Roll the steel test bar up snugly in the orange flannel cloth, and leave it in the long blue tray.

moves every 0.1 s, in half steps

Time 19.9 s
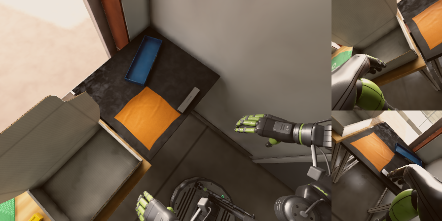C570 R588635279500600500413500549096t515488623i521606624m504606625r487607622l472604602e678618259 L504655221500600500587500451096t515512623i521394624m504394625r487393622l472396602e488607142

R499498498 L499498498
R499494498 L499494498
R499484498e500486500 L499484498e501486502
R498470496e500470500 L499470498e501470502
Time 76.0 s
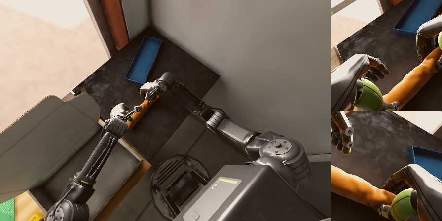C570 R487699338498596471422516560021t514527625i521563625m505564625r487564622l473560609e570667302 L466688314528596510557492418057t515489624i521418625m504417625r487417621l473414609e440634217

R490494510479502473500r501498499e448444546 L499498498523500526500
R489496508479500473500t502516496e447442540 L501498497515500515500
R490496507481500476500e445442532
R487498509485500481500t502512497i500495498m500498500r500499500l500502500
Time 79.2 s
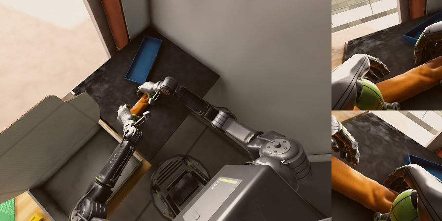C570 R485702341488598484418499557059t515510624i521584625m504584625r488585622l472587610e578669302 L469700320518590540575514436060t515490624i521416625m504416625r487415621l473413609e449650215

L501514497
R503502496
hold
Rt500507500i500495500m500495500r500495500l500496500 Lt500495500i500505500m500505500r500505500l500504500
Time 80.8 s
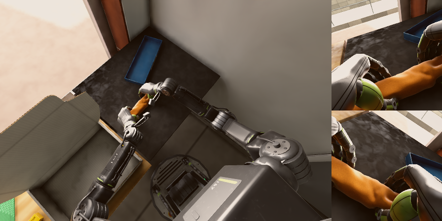C570 R485703341488598484418499557037t515518625i522570626m504570625r488569622l472574610e578669301 L469702320517590540576514436038t515482625i521429626m504430626r487432622l472429609e449651215

Rt500501500i499498499m500495500r500494499l500496500 Li500504499m500507499r500506500l500505500
Rm500495500r500494499l500496500 Lm500507499r500506500l500505500
Rm500495500r500493499l500495500 Lt500497500r500507499l500505500
Rm500494500l500495500 Lt500492499i500504499m500503498r500505499
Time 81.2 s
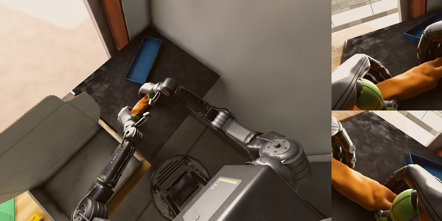C570 R485703341488598484418499557037t515516625i521568625m504567626r488566622l472570610e578669301 L468701320517590541575514436038t515485624i521432626m504434626r487435623l472435609e449651215

Rm500494499r500498499l500494500 Lt501479496i500510497m500506497
Ri500501500m500493499l500494500 Lt502467492i499516495m500508496
Rm500495499l500494500 Lt503464490i499518494m501510496
Rt501516498i500495499m500495498r500498499l500499500
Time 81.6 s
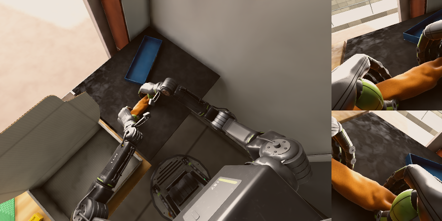C570 R485703341487598485418498557038t515514625i521569625m504565626r487565622l472562610e578669301 L469701320517590540575514436036t515485624i521433625m504434625r487435622l472436610e449651215

Rt502528494i500488498m501492497r500497499 Lt503464490r501505499l501502500
Rt503537489i500484495m501489495r501495499
Rt503537489r501495499l500500499 Lt503463489i500519494m500511496r501506498l500503500
Ri499484495m500487495l500499500
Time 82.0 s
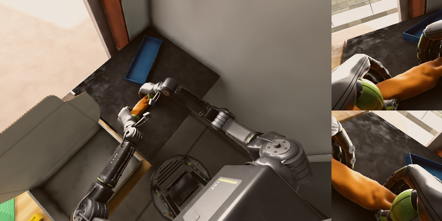C570 R485703341488598485418499557035t515516625i521567625m504566626r488566622l472563609e578669301 L469702320517590540575514436036t515484624i521433625m504434625r487436622l472437610e449651215

Rm500487496 Lm500512496l500503499
Rt503537489l500498500 Lt503462489i499519494
Ri500484495m501486496 Li499520494l501503499
Rt503538488i500483495m501485495r500494498
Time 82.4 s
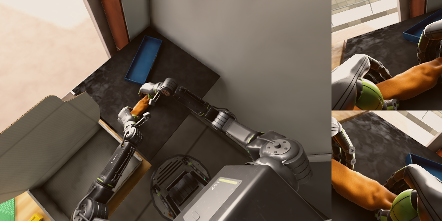C570 R485703341488598485418499557035t515517625i521566625m503566626r488566622l472561609e578669301 L469702320518590540575514436036t516485625i522434626m504435625r488437622l472438609e449651215

Rl501499500 Lt502461489m501512496
Li498520493
Rl500499500 Lt502460488
Rt503539488m501485495 Lm500512496
